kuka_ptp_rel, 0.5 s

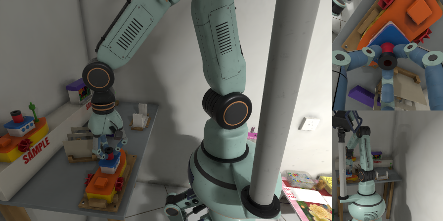R joints -19 5 127 -5 38 8, 321 117 120, 1 1 -100, 97 25 1, 20, tips 0 -18 146, 16 8 146, -17 10 146. Torso joints 221. Base. Camera 111 515 495, 8 -88 -46, -99 -11 5

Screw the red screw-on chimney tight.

PTP_REL {A1 0.05, A2 0.17, A3 -0.18, A4 -0.26, A5 0.29, A6 60.16}
GRIP(5.2)
